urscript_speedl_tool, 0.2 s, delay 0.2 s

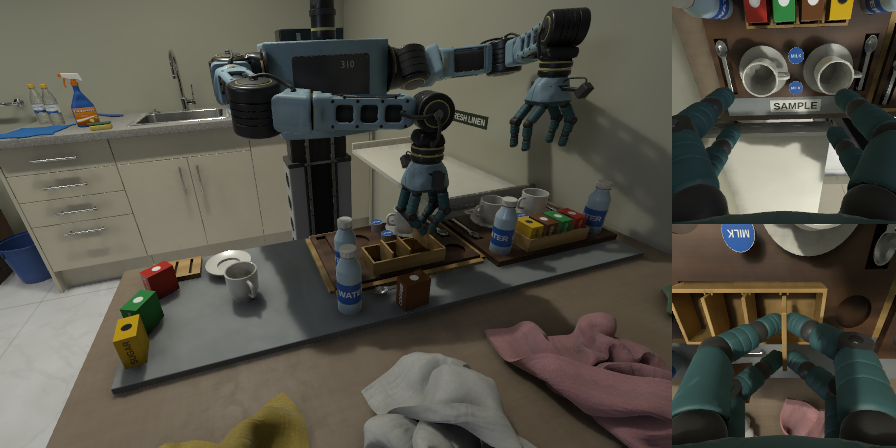R 160 320 610, 0 100 -2, 95 1 30, 0, tips 18 -7 130, 19 8 130, -19 8 130, -19 -7 130. L 449 198 764, 0 100 0, -97 0 -25, 79, tips 19 48 131, 19 -47 132, -19 -48 131, -19 48 131. Base. Camera 420, -2 45 89, 100 4 0

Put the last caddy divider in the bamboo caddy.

speedl(in_tool([0.001, 0.002, 0.032, 0.00, 0.00, 0.00]), a=5) # right
rq_move(255) # right
set_thumb([0.000, 0.000, 0.000]) # right
set_index([0.000, 0.000, 0.000]) # right
set_middle([0.000, 0.000, 0.000]) # right
set_ring([0.000, 0.000, 0.000]) # right
speedl(in_tool([0.000, 0.000, 0.000, 0.00, 0.00, 0.00]), a=5) # left
rq_move(74) # left
set_thumb([0.000, 0.000, 0.000]) # left
set_index([0.000, 0.000, 0.000]) # left
set_middle([0.000, 0.000, 0.000]) # left
set_ring([0.000, 0.000, 0.000]) # left
set_base([0.000, 0.000, 0.00])
